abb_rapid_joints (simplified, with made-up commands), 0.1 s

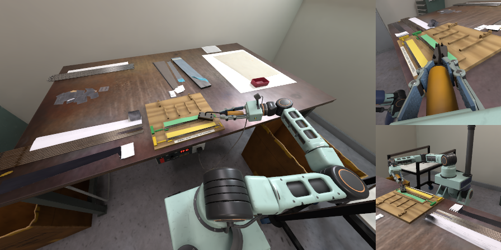R joints 107 98 90 93 -26 80 88, 400 -228 871, 40 86 -30, 91 -40 9, 30. Torso joints 236. Base. Head -18 50. Camera -6 111 1368, 61 -20 -77, -31 -95 0
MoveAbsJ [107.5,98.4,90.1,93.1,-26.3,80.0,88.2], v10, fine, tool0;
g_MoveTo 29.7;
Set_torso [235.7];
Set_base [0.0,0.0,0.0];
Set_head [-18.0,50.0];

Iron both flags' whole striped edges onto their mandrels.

MoveAbsJ [106.7,99.9,89.4,92.0,-26.6,79.5,87.1], v100, fine, tool0;
g_MoveTo 0.1;
Set_torso [237.5];
Set_base [-0.1,0.1,0.0];
